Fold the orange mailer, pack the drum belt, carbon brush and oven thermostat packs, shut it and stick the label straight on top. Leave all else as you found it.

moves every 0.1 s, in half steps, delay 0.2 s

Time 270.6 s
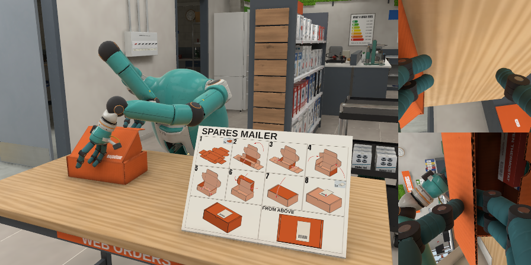C513 R424584619462524411510597522001t500491646i512509648m488510647e403509667 L400604562450586499469481407066t500542645i512458647m488459647e493567598

R490506480t500508497i500493498m500494498
R494512487504500499500t500498501i500501501m500501501 Li500498500
R497514493507500497500t500496502i500502501m500502501
R497512495509500498500t500495501i500503500m500503500
R497512495509500498500t500495501i500504500m500504500
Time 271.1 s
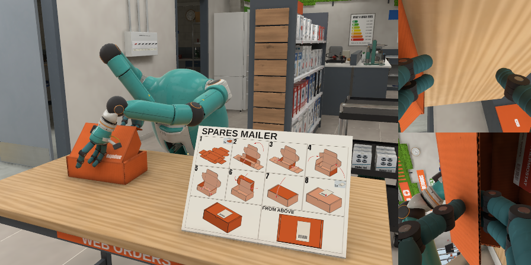C513 R422583615460516410507599515000t500492645i512509648m488510647e404511665 L400604562449586499470481407066t500542645i512459647m488459647e493567598

R499512496509500496500t500490500i500509499m500509499
R499514496509500496500t500481499i500515499m500515499 Li500498501
R499514496509500496500t500474498i500518499m500517499
R499512496507500497500t500477498
R498512498507500497500t500484498i500507500 Li500498500
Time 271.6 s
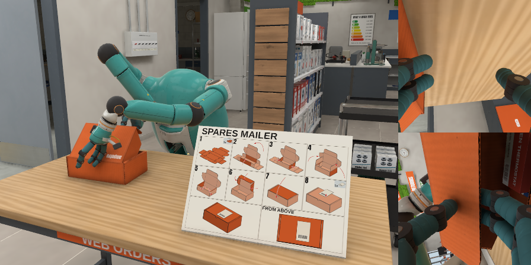C513 R422586614461523411509597521015t500484646i512516648m488516647e402511666 L400604562449586499469481407066t500542645i512459647m488459647e493567598

R498512498509500496500
R500510498509498496500t500498500
R500510498509498498500t500503501 Li500498499
R498512498509500498500t500506501
R498514498507500495500t500509501 Li500498499
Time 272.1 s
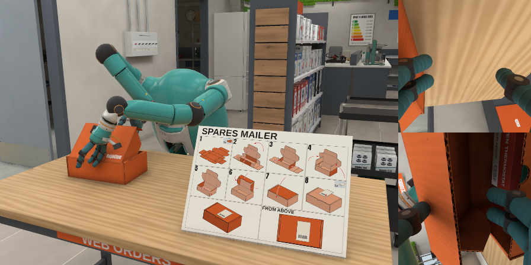C513 R422590613462531413513595528059t500455643i512531647m488531647e399511666 L400604562450586499469481407066t500542645i512459647m488459647e493567598

R498514498509500496500t500510501
R498510498t500510501
R499506496t500510501
Rt500509501 Li500496500
Rt500508501 Li500495500
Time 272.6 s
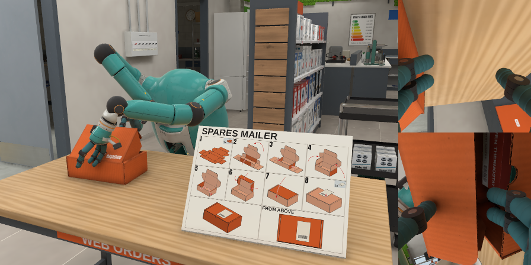C513 R422592614463537415515593533052t500462645i512531647m488531647e398511667 L400604562449586499469481407065t500542645i512461646m488459647e493567598

hold
Li500494500
Li500493500
R497506495504500499500t500502500i500501500
R499506496511500496500t500496500i500505500m500504500 Li500492500
